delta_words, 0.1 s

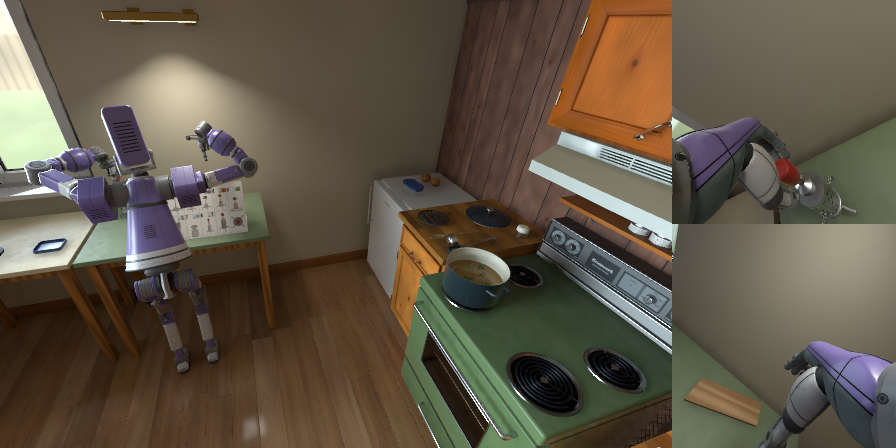R -746 656 1778, -7 98 16, -40 -17 90, 96, tips 15 -12 123, 21 106 124, 4 106 125, -13 107 122. L -1302 823 1767, 0 100 -1, 41 -1 -91, 42, tips 15 -18 124, 23 -75 125, 6 -75 125, -10 -40 66. Base. Camera 1039, 1 53 85, 100 -2 0

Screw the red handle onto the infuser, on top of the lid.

R right 0 L up 1 away 1 ccw 26 close 1t500500500i500499500r500500500 B500500500
